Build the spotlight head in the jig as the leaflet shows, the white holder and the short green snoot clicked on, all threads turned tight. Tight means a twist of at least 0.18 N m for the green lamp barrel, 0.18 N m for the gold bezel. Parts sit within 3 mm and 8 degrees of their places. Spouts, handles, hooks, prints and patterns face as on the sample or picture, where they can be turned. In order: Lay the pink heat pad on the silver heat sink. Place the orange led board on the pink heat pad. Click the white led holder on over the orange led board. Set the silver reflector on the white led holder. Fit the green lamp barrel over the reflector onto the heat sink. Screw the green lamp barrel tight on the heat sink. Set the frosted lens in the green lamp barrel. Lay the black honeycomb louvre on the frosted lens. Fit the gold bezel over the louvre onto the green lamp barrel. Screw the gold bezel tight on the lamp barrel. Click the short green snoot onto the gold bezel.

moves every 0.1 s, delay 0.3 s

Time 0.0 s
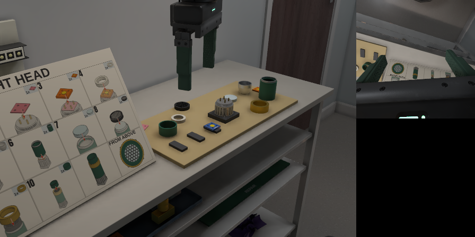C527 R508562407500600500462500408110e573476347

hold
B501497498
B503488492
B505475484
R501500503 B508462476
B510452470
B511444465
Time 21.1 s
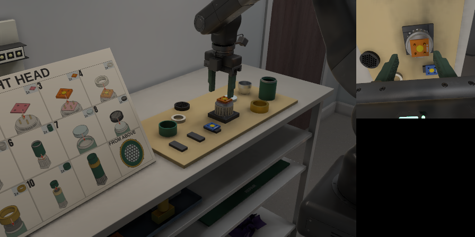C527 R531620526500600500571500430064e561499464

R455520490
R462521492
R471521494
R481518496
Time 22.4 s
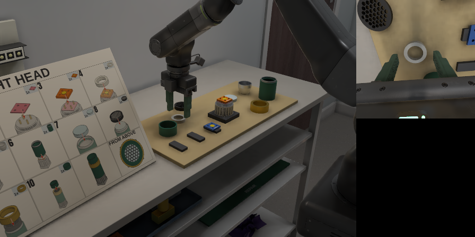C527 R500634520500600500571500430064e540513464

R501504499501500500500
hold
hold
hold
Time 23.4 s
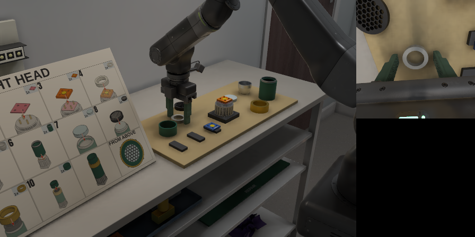C527 R500640520500600500571500430064e538516466

R502494500500500500490
R504485500500500500490
R510476501
R519469503
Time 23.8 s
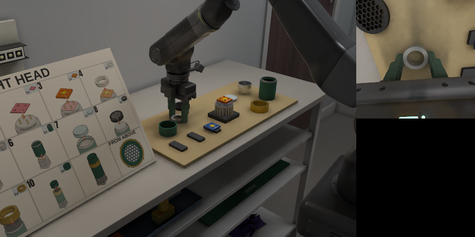C527 R499639520500600500571500430044e538516466

R529467505
R538470506
R545475507
R548480508
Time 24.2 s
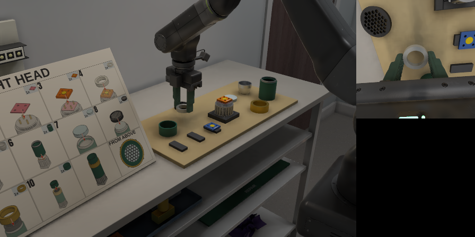C527 R505629521500600500571500430044e543510464

R546486507
R541493506
R532499505
R521504503
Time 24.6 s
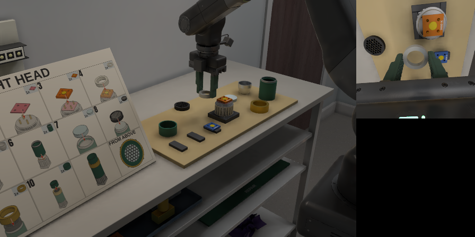C527 R524619524500600500571500429044e556501462

R511505501
hold
R501500499
hold
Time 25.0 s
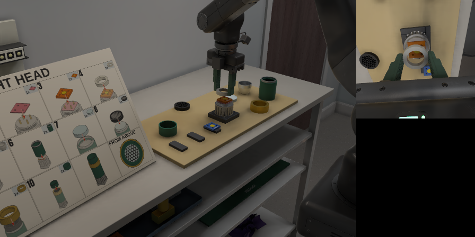C527 R536619526500600500571500430044e563498464

hold
R500503499
R500507498
R500508498
R500506499
R500505500
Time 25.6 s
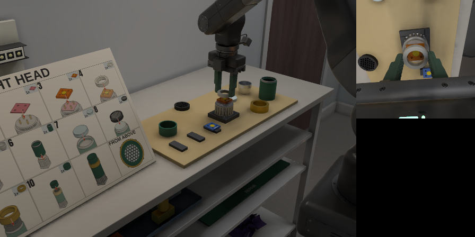C527 R536621526500600500571500430044e563498464

R501506499
R501508499
R501512499
R501515499500500500500
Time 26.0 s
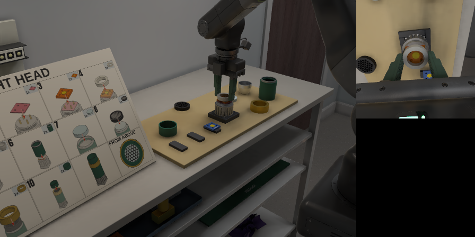C527 R536623526500600500571500430044e562500466

R500517499
R500518499
R500519499
R500520499
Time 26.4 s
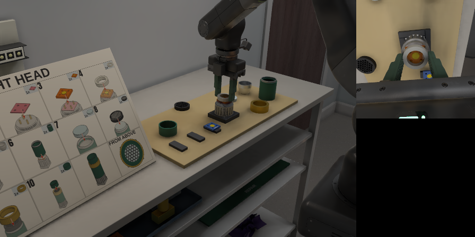C527 R536624526500600501571501430044e561500466

R500519499
R500514499
R500509499
R500505499
R500503499
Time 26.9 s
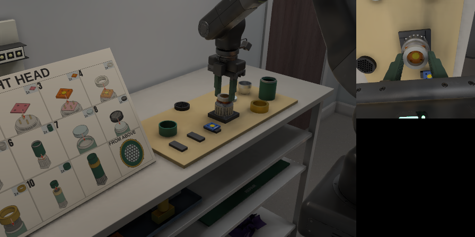C527 R536624526500600501571501430044e561500466

R500502499
hold
hold
R500499499
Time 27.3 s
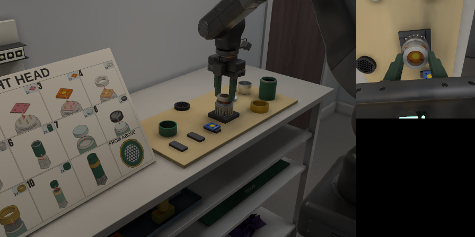C527 R536624526500600501571501430044e562500466

hold
hold
hold
R501500499500500500523
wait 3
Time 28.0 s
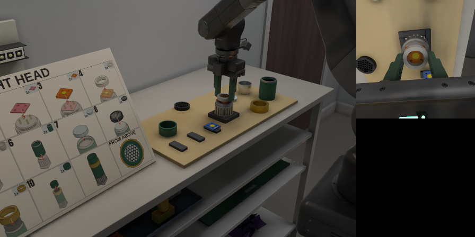C527 R536624526500600501571500430044e562500466

R500499499
hold
R501496500
R503489503
R506483510500501500500
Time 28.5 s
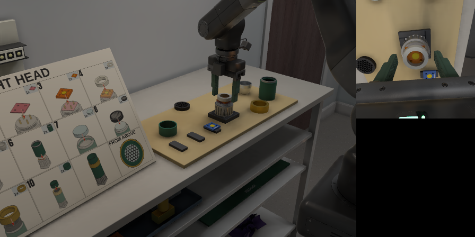C527 R536624526500600500571500430067e561500466

R512482523500503500500
R518486535500505500500
R522492543500506500500
R524498547500507500500
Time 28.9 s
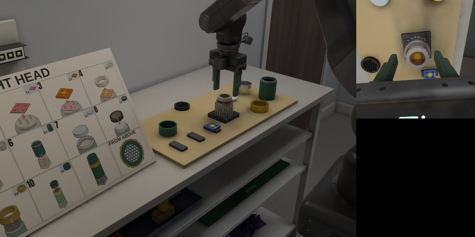C527 R538619529500600500570500429067e563498465

R525504548500507500500
R525508547500507500500
R524511546501507500500
R523513543501507500500
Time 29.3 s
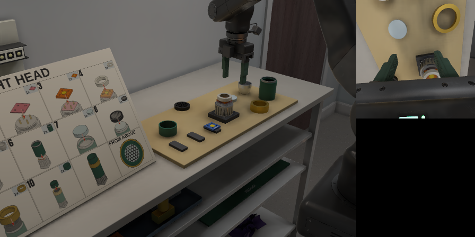C527 R547616548500600500563500423067e567503474

R520514537500507500500
R515514529500506500500
R509513518501504500500
R505509509501502500500
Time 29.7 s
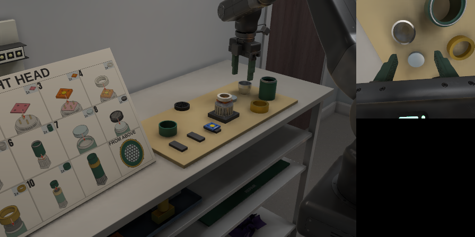C527 R557622568500600500555500416067e571514488

R502504503
hold
hold
hold
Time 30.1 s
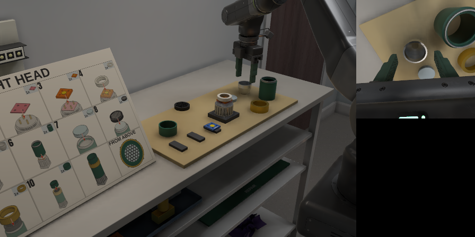C527 R561627575500600500550500414067e572522495

R500507498
R500515498
R500516499
R500511499
hold
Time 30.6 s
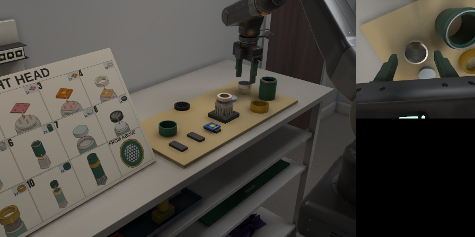C527 R561628575500600500551500414067e572523496

R500501499
R500499499
hold
R500499499500500500477
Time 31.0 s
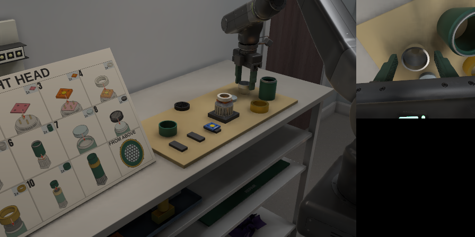C527 R561633575500600500551500414067e572526497

hold
hold
hold
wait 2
R500497498
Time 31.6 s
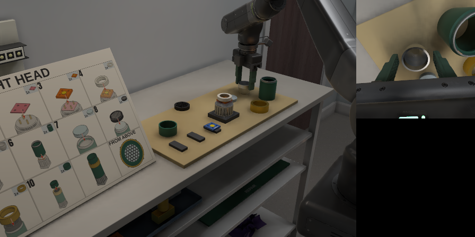C527 R561633576500600500551500414052e572526498

R499489496
R497479492
R492472481
R486468471
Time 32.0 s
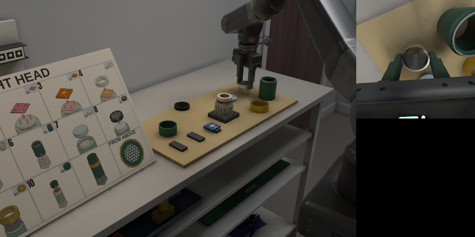C527 R560633575500600500551500414048e572526497

R481469461
R478473455
R477478452500500500500
R476482451
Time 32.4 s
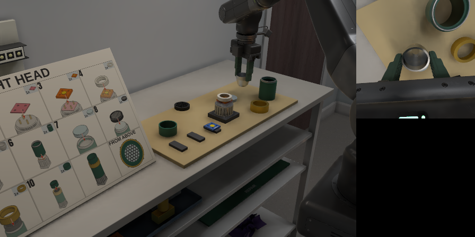C527 R556621567500600500551500414048e571516490

R476485450
R476488450
R479493455
R482497462
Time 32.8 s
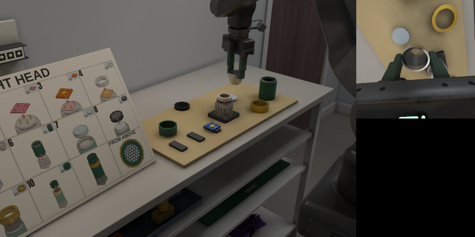C527 R546613547500600501550501414048e569503475

R487502473
R492505483
R497504492
hold
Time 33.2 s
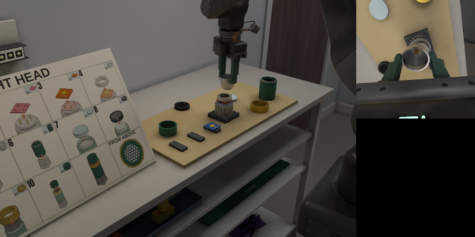C527 R538610529500600501550500414048e567495462

hold
hold
R500503499
R500506500
R500507500
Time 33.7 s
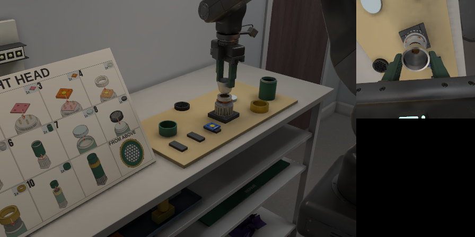C527 R536612526500600500551500414048e565495461

R501506499
R501505498
R501505499
R500503499
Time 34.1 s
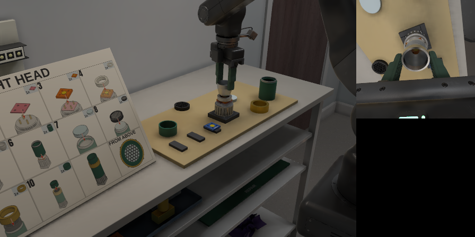C527 R536614526500600500551500414048e565496462

hold
hold
hold
R501499499500500500528
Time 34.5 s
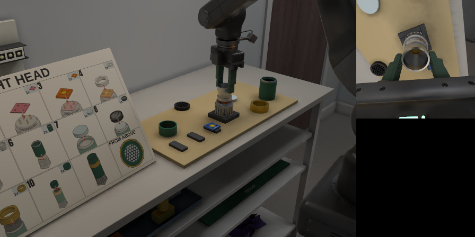C527 R536616526500600500551500414048e564497463

hold
hold
hold
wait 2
R502494501
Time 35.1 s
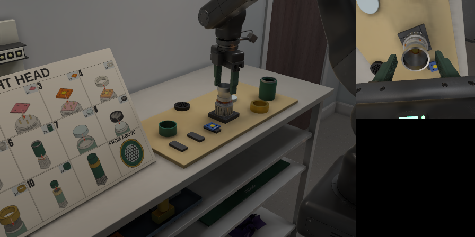C527 R536616526500600500551500414076e564496463

R505485503500499500500
R513480511500495500500
R524481520500491500500
R533486530500486500500
R539493535500481500500
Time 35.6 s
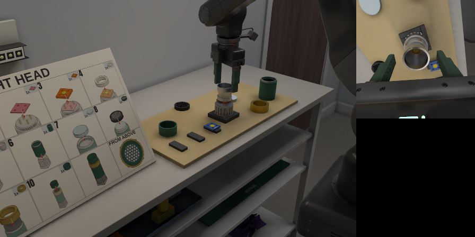C527 R537614527500600500551500414076e565495462

R542500537500479500500
R543505537501478500500
R543508536501478500500
R542511536501478500500
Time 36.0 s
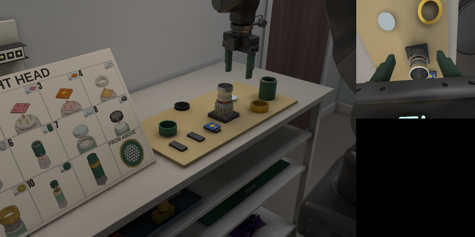C527 R550608539500600500567500426076e572496467

R538513533500479500500
R532514528500480500500
R524513520501484500500
R516512512501489500500
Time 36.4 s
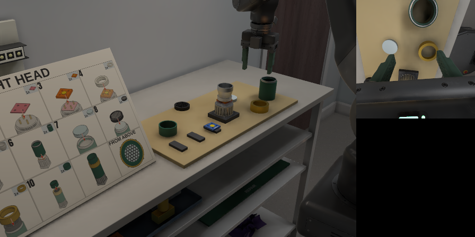C527 R568611555500600500587500451076e579502478

R508508506501494500500
R503503502
hold
hold
